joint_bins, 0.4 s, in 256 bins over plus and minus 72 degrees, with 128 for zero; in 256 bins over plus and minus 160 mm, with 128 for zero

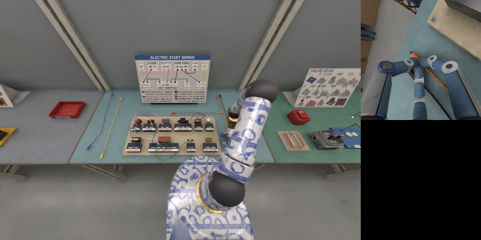R joints 26 54 3 103 -20 64 -7, 306 -180 12, -68 -1 -74, 74 0 -68, 3, tips 0 -13 145, 9 1 144, -8 0 144. Torso joints 576. Base. Head 0 55. Camera 12 151 769, 57 0 -82, 0 -100 0

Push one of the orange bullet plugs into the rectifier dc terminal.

128 128 128 128 128 128 128 0 128 129 131 127 127 128 128 127 128 128 128 128 128 128 128
